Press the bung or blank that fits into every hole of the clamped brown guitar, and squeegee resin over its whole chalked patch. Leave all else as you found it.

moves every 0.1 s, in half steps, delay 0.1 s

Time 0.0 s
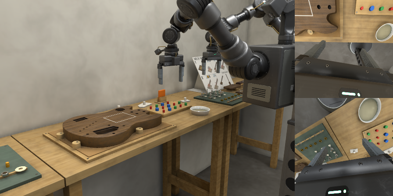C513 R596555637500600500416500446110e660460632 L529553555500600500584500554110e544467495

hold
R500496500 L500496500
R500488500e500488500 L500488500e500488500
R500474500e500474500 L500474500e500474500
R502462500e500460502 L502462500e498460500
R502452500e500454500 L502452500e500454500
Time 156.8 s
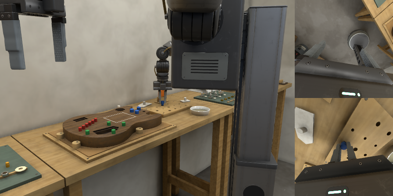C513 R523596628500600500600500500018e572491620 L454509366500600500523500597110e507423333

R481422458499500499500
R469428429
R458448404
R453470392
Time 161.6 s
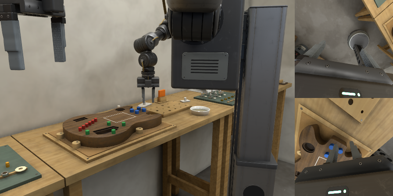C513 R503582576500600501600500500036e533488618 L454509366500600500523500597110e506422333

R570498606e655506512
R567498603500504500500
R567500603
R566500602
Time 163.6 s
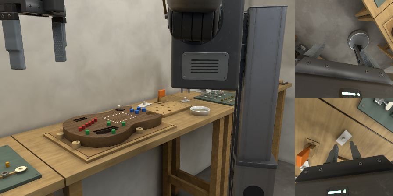C513 R563592669500600500600500491036e583490618 L454509366500600500523500597110e507423333

hold
hold
hold
R500500500
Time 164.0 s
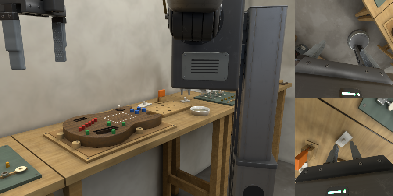C513 R563594669500600500600500491036e581491618 L454509366500600500523500597110e506423333

R500508500
R500520500
R499534499
R497540500500502500500
R497538500
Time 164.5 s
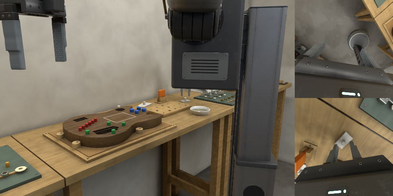C513 R563598669500600500600500491036e579492619 L454509366500600500523500597110e506423333

R500528500
R500516500500500500500
hold
hold
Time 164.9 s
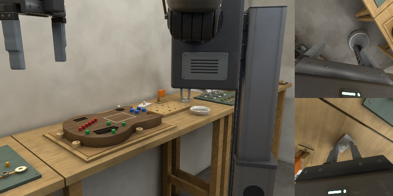C513 R563604669500600500600500490036e575493620 L454509366500600500523500597110e506423333

hold
R500500500500500500471
hold
hold
hold
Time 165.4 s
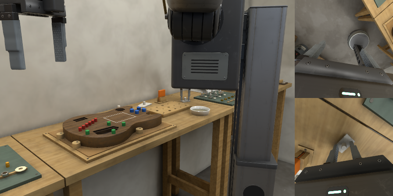C513 R563604669500600500600500490029e574494620 L454509366500600500523500597110e506423333

hold
hold
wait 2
R500482500
R500464500
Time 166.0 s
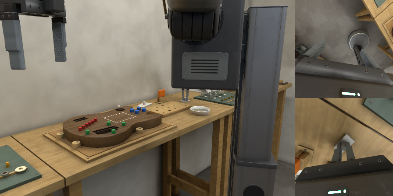C513 R563604669500600500600500490014e574494620 L454509366500600500523500597110e506423333

R500440500
R497424497
R483410481499500501500
R463408461
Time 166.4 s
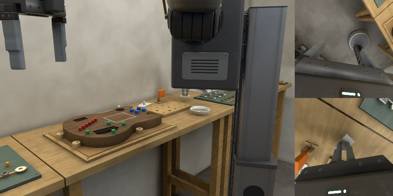C513 R563594669500600500600500490014e581491618 L454509366500600500523500597110e506422333

R440424441
R424448429499498499500
R414474418499496499500
R410488417500494500500
